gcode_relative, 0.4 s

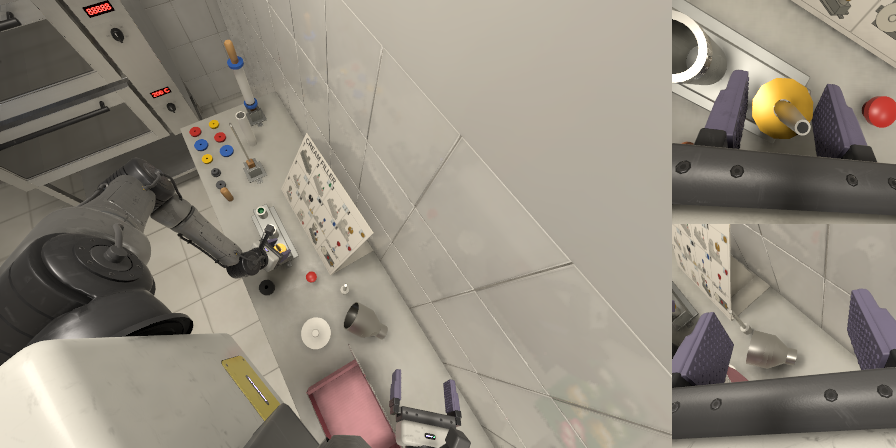R 250 -155 394, 77 54 -35, 57 -82 0, 94. L 243 362 103, 64 6 -76, 9 -100 0, 53. Base. Head 45 69. Camera 200 40 1011, 26 26 -93, 71 -71 0

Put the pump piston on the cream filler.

T2 G91 G1 X0.3 Y-0.8 Z29.3 A0.1 B0.0 C0.2 S61.9
